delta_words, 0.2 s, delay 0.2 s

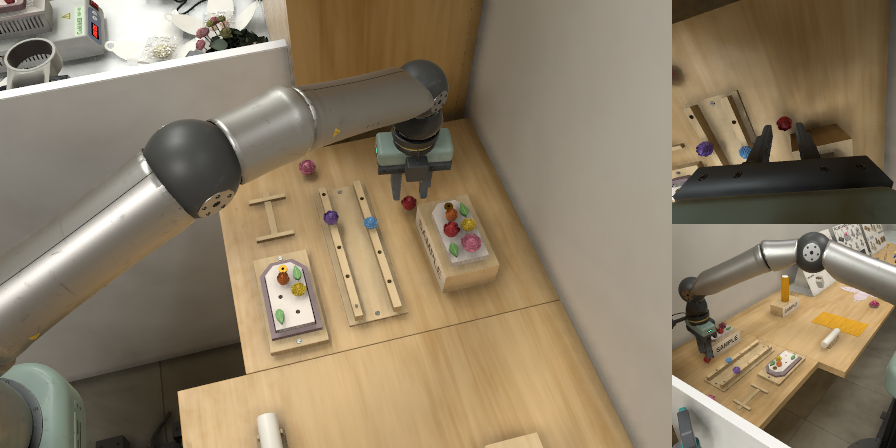R 91 834 648, 0 100 0, 100 0 6, 33. Camera 1684, -3 82 57, 100 4 0

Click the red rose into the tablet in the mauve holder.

R right 1 down 21 away 1 tipaway 0
